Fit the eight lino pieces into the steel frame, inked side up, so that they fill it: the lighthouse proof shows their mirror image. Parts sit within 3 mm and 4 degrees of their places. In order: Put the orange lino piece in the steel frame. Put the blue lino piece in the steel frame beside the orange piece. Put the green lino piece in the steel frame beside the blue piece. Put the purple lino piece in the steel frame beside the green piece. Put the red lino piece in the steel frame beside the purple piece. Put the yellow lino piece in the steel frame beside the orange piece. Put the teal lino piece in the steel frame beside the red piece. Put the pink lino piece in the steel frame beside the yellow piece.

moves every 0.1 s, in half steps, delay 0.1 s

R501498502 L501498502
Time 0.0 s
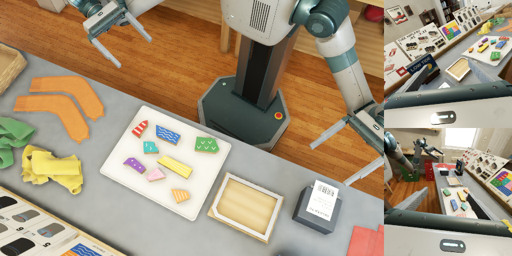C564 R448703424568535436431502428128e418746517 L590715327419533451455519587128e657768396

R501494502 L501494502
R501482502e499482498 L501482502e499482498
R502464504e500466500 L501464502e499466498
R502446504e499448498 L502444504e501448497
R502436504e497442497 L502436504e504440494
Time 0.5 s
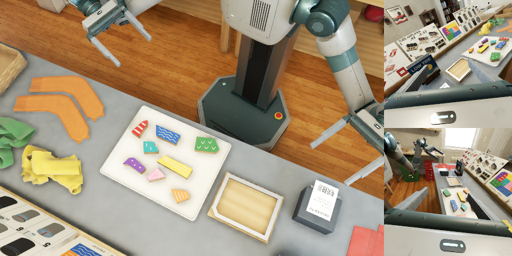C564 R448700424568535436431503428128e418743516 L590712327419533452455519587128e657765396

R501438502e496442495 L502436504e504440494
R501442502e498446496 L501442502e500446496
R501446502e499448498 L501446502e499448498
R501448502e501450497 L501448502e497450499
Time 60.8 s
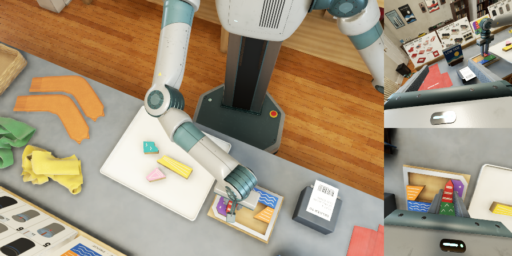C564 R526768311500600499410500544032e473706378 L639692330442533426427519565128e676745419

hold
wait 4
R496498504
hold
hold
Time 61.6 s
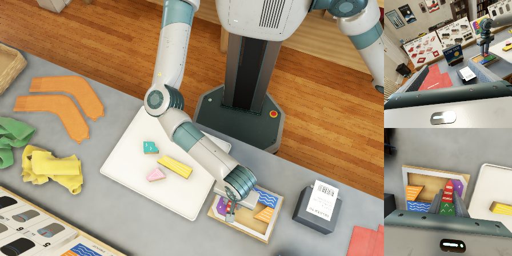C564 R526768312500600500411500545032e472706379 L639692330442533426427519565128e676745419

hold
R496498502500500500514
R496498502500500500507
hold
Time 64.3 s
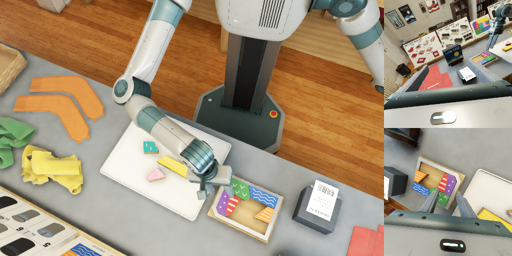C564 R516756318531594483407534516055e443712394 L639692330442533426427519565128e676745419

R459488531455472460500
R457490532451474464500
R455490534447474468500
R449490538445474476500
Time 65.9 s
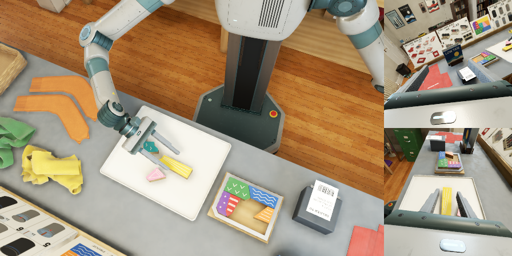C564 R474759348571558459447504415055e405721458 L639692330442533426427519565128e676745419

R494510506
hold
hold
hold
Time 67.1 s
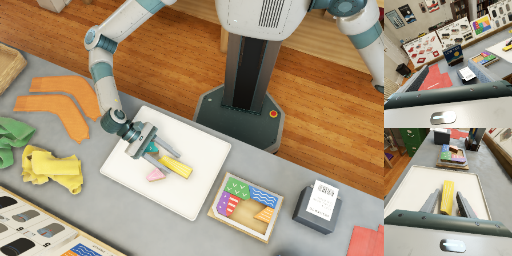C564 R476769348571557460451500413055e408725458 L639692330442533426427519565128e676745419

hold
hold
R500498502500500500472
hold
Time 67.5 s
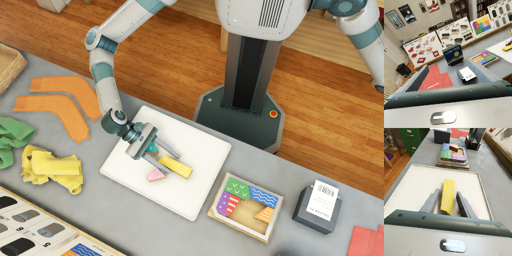C564 R476770348571558460451500413052e408726458 L639692330442533426427519565128e676745419

hold
hold
R500494502
R500484502
R500468502
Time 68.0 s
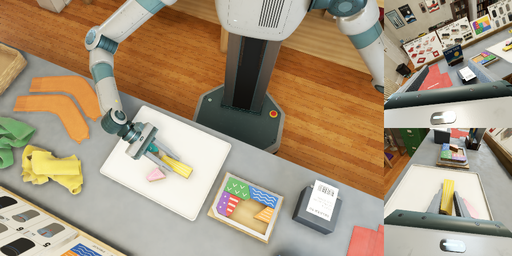C564 R476769348571558460451500413035e408726458 L639692330442533426427519565128e676745419

R500454502
R500456502
hold
hold
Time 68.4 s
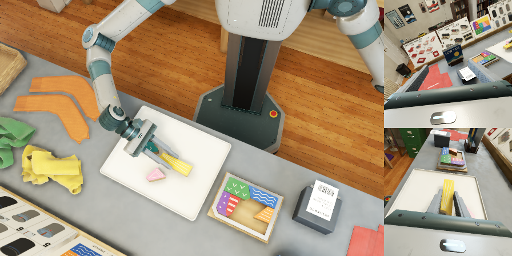C564 R476763348571558460451500413035e407723458 L639692330442533426427519565128e676745419

R500496502
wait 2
R512480492498502502500
R529464479494504504500
R556452456486506512500e514508457
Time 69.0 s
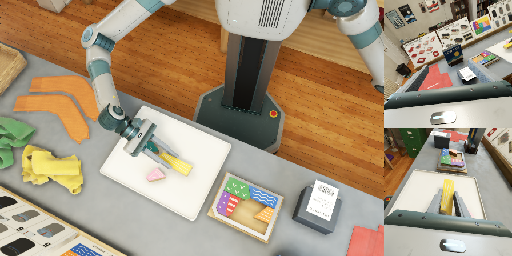C564 R476762348571558460451500413035e406723457 L639692330442533426427519565128e676745419

R580454437479510519500
R601456418471514521500
R615462408469514517500
R621470402474510509500
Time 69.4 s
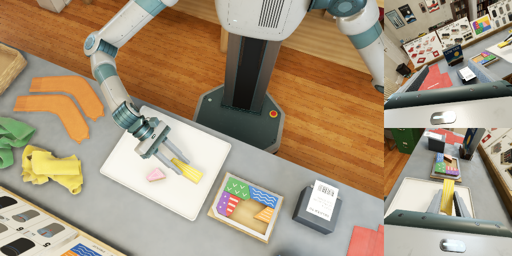C564 R488754338563559450447486416035e410725448 L639692330442533426427519565128e676745419

R625478400484502501500
R623488400502492490500
R623498400515484483500
R621506400527478481500
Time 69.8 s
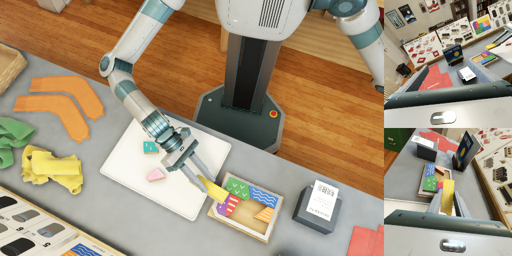C564 R509751321561555443446476419035e425733430 L639692330442533426427519565128e676745419

R619514404529478483500
R605520416526482489500
R588528433518488495500
R558530456510494498500
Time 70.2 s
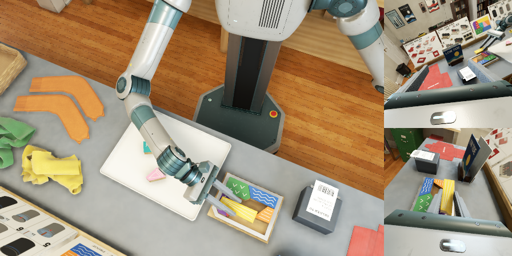C564 R530753303573556461455496411035e444729405 L639692330442533426427519565128e676745419

R535532473
R514524490
R504512498500500500500
hold
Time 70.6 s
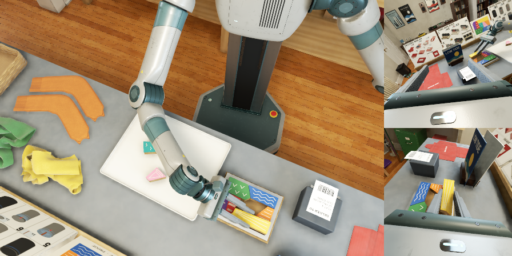C564 R538758297574557466458500409035e454727398 L639692330442533426427519565128e676745419

R500498502
hold
hold
R498500502
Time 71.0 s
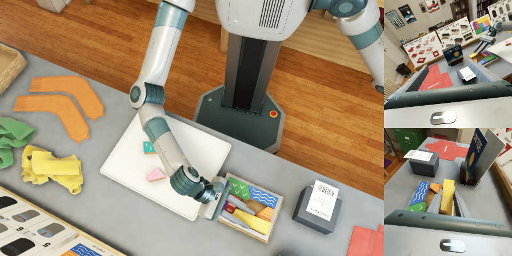C564 R539759296574557466458500409035e455727398 L639692330442533426427519565128e676745419

R496504504498498500500
R498508504
R498510504
R498512502
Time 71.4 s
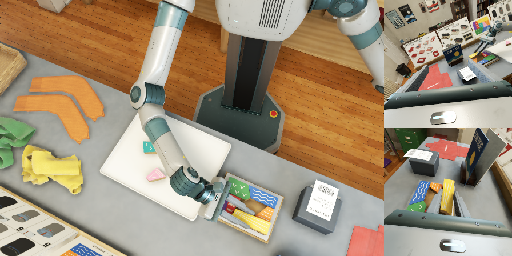C564 R538760296575557466459499409035e455728398 L639692330442533426427519565128e676745419

R498514504
R498514508
R498512512
R498510512
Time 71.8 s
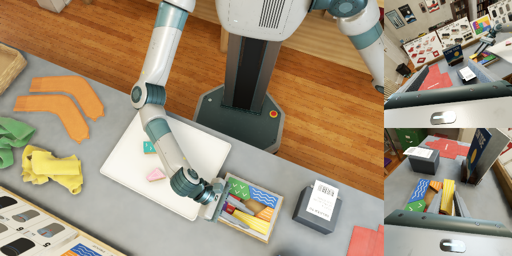C564 R538763297575557466459499409035e455729398 L639692330442533426427519565128e676745419

R498508508
R500510504
R500512502
R500512500
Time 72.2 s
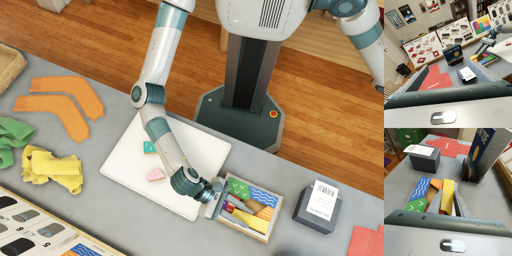C564 R538765298575557466459499409035e455730400 L639692330442533426427519565128e676745419

R500512500
R500508498
hold
hold
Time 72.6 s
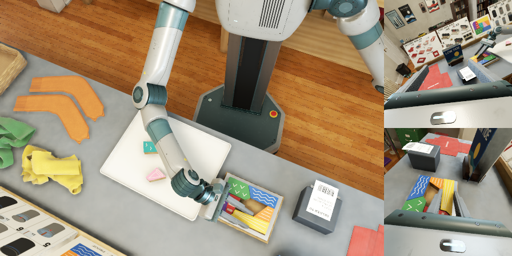C564 R538767297575557466459500409035e456731400 L639692330442533426427519565128e676745419

R500500500
hold
hold
R500500500500500500514
R500498500500500500507
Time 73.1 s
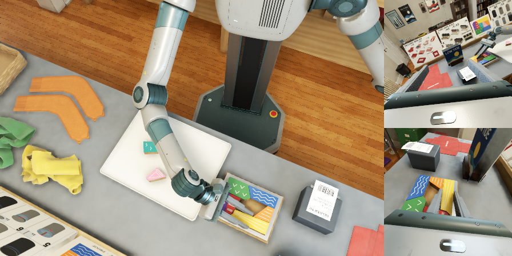C564 R538768297574557466459500409036e456731400 L639692330442533426427519565128e676745419

hold
hold
hold
hold
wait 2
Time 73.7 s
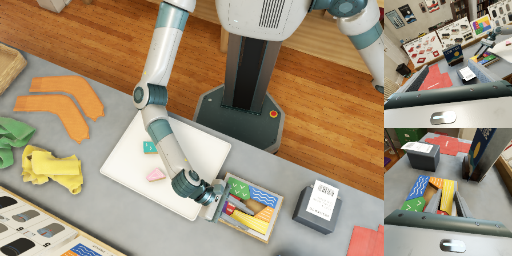C564 R539768297574557466459500409042e457730399 L639692330442533426427519565128e676745419

R498482502
R496466504
R486452512498498500500
R471450525494498502500
R446450544486500506500e435504542
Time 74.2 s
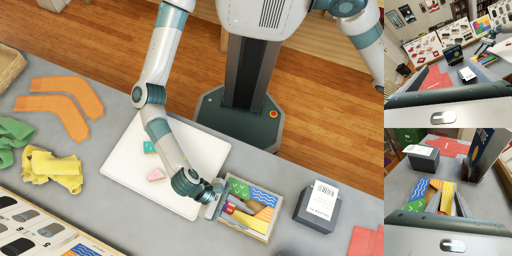C564 R538763297574558466459500409042e455729399 L639692330442533426427519565128e676745419

R422452563478502511520
R403458582469506519500
R391462590461510525500
R387468596455512534500
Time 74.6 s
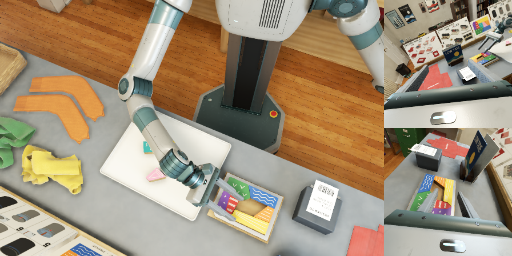C564 R526756306570558458458487410062e440730409 L639692330442533426427519565128e676745419

R385472596455514538500
R385478596457514542500e419506631
R383482596464512543500
R379486598477508543500
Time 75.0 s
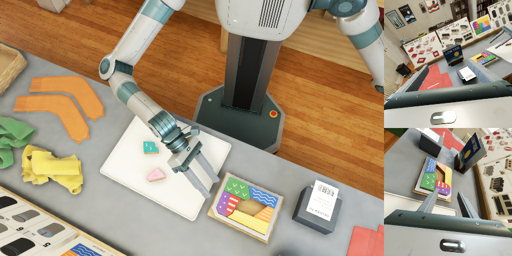C564 R506751323553558438457454422062e422731432 L639692330442533426427519565128e676745419

R379490596496504544500
R387496590518500545500
R399502580534498547500
R408506571546496544500
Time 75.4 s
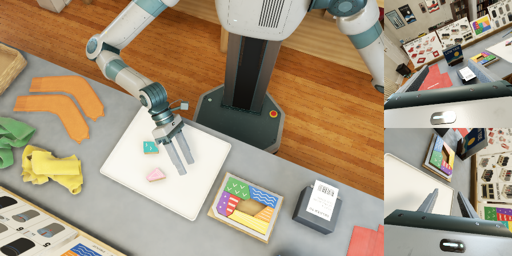C564 R486749339534564432469439427062e409724448 L639692330442533426427519565128e676745419

R416510565554496542500
R420512563557494538500
R424516563561492534500
R420522567563492530500
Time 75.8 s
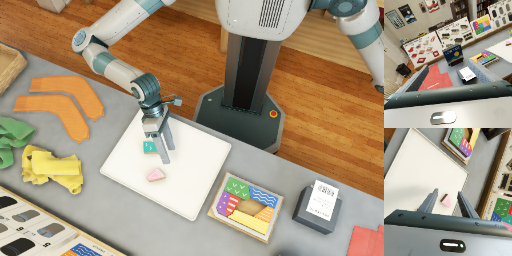C564 R471750351516587454484456412062e404711442 L639692330442533426427519565128e676745419

R418530569563490526500
R422542565555490518500
R432552556542490512500
R451552542528494507500
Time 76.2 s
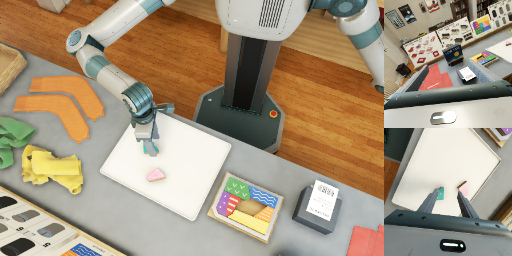C564 R457755362503599487494487401062e403705436 L639692330442533426427519565128e676745419

R471546527
R486530512506498502500
hold
hold
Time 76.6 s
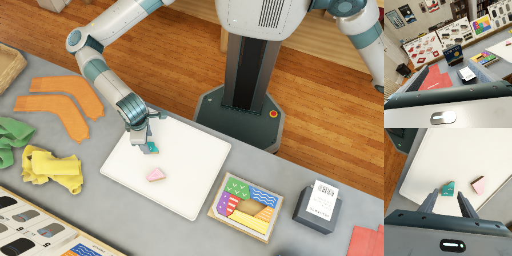C564 R451764367501600500497500400062e403706437 L639692330442533426427519565128e676745419

hold
hold
R500508502500502500500
R502518502
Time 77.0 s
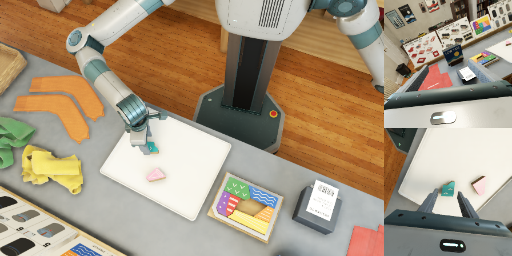C564 R451764367500600500498500400062e403706437 L639692330442533426427519565128e676745419

R502526504
R500528502
R498524502
R498518502
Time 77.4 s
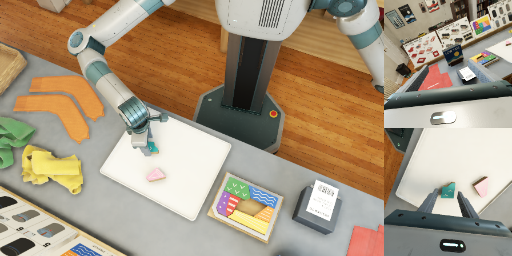C564 R451769367500600500497500400062e403707438 L639692330442533426427519565128e676745419

R500510502
hold
hold
R500500502
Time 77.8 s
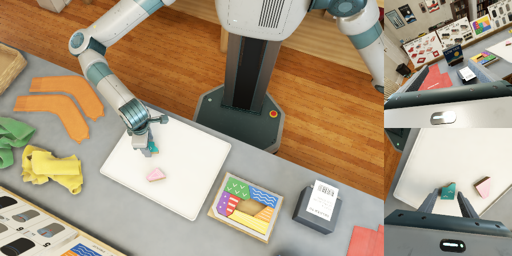C564 R451771367500600500497500400062e404708438 L639692330442533426427519565128e676745419

R500500502500500500474
hold
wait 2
R500492502
R500482502
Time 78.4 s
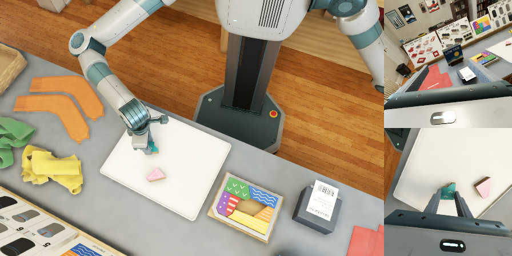C564 R451771367500600500497500400042e404708438 L639692330442533426427519565128e676745419

R500468502
R500456502
R500458502
R498472502
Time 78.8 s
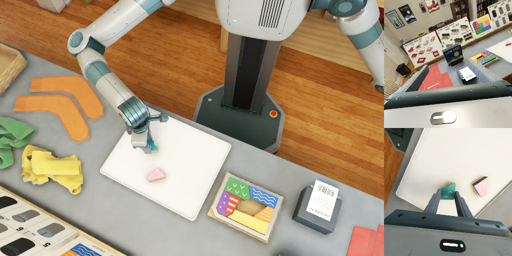C564 R451767367500600500497500400042e403707437 L639692330442533426427519565128e676745419

R500488502
hold
hold
R510478496496496500500
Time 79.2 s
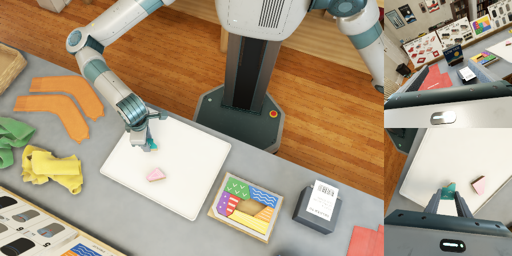C564 R451763367500600500497500400042e403705437 L639692330442533426427519565128e676745419

R523458485490492498500
R547444470476482497500
R565446458464476493500
R576454451450472490500
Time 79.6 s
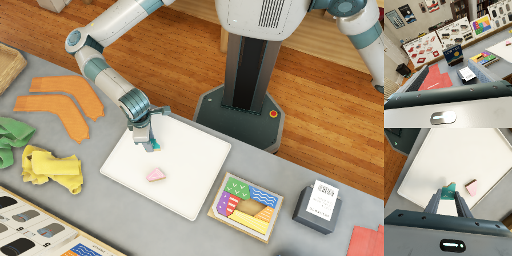C564 R456757364501600492503492400042e403704435 L639692330442533426427519565128e676745419

R578462451443474486500
R574470453437474484500
R572476453437474482500
R574480451435474480500
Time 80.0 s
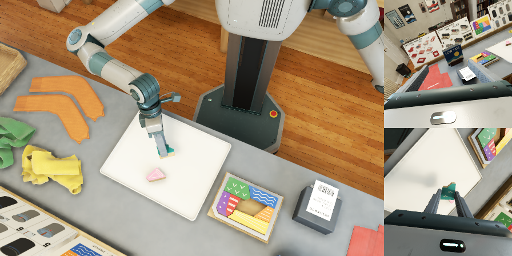C564 R469751355512591461517459410042e402706439 L639692330442533426427519565128e676745419

R578480449437472480500
R588482443437470482500
R600484436443468484500
R615490426462464495500
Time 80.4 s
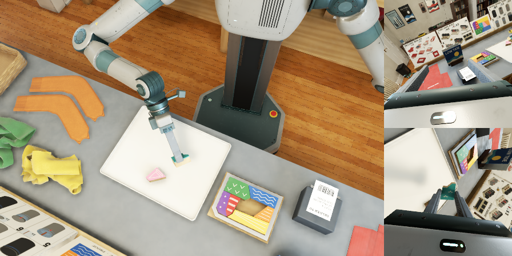C564 R483748345530570435524428435042e403714448 L639692330442533426427519565128e676745419

R623494420486462508500e558518382
R619500420513464524500
R606502428531468535500
R592504441542470543500
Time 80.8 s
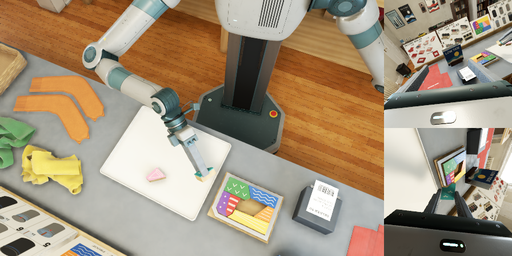C564 R504747331541567438541426447042e412719433 L639692330442533426427519565128e676745419

R580504451546472544500
R574508455548474546500
R571512457548476546500
R572516455546476546500
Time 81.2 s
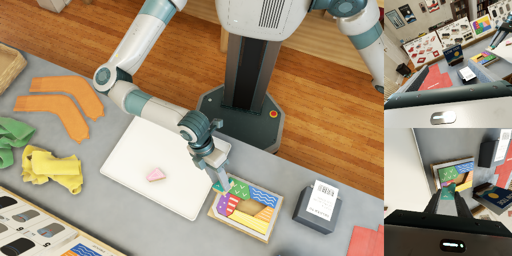C564 R518749322528590466567457440042e430707400 L639692330442533425427519565128e676745419

R572520453542474543500
R570528455535474537500
R565534458527476531500
R547538470517482521500
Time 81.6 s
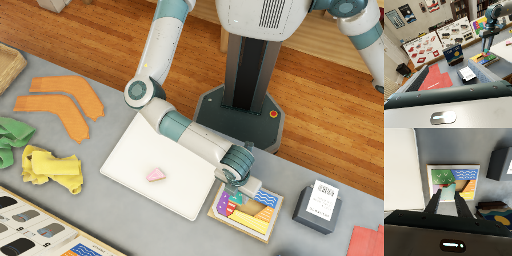C564 R531754313507600494583491445042e460694378 L639692330442533426427519565128e676745419

R529538481508488512500
R512528492
hold
hold
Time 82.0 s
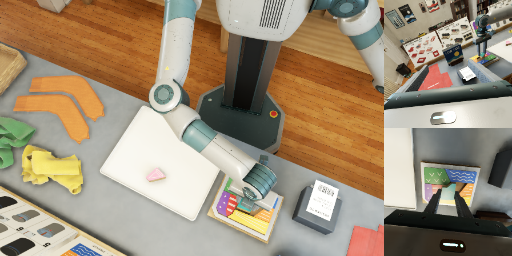C564 R537760310500600500587500450042e478691372 L639692330442533426427519565128e676745419

R498500502
hold
hold
R496500500512500496500
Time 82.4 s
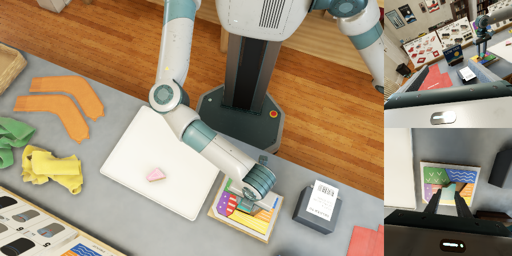C564 R537760310500600500587500450042e478692372 L639692330442533426427519565128e676745419

R494500498522500491500
R496504500522500491500
R500508502512500494500
R500510504
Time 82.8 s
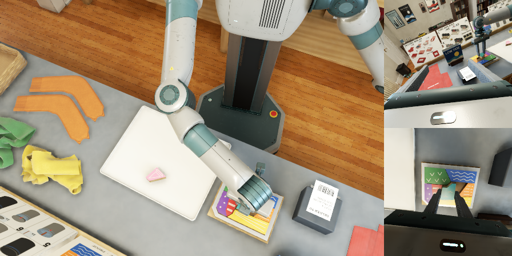C564 R536761309504599510587502450042e483691372 L639692330442533426427519565128e676745419

R498510504
R496508502
R496506500
R498506500498500502500
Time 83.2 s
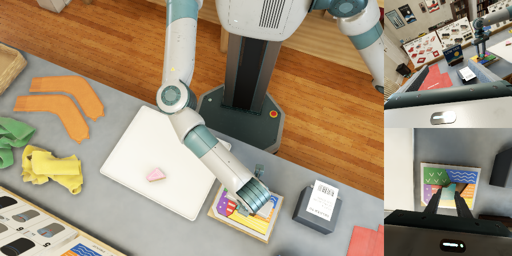C564 R536763309505599511587501451042e484692372 L639692330442533426427519565128e676745419

R498506502496500502500
R498508504492500504500
R498508504490500504500
R498510504486500504500
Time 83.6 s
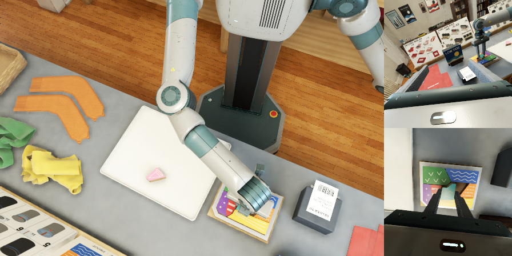C564 R536764309503600508587501451042e483693372 L639692330442533426427519565128e676745419

R500512506486500504500
R498512506488500504500
R496510506
R496506506
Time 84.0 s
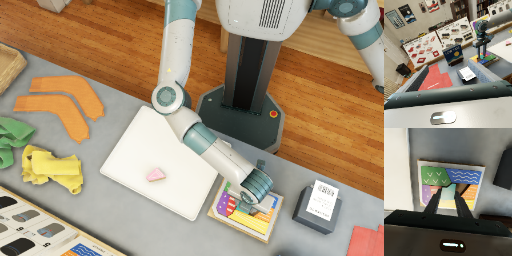C564 R536767309500600501587500451042e480695373 L639692330442533426427519565128e676745419

R494502504
R496500504
hold
hold
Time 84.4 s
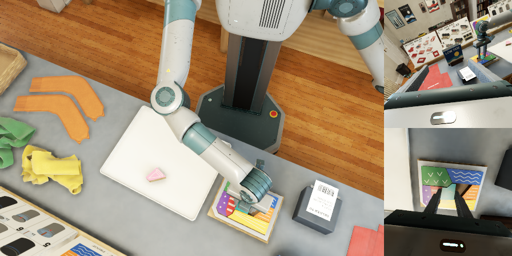C564 R535768310500600500587500451042e479695373 L639692330442533426427519565128e676745419

R498498504498500500514
R498498504498500500507
hold
hold
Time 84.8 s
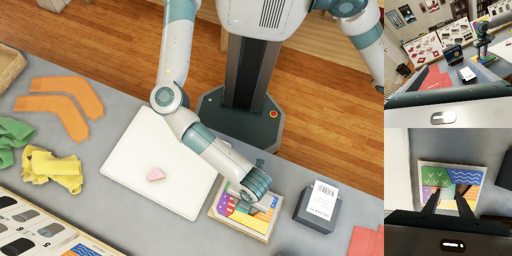C564 R535768310500600500587500451049e478695374 L639692330442533426427519565128e676745419

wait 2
R500482502
R498464502500502500500
R490448506498506496500e478488501
R476444511494514492500
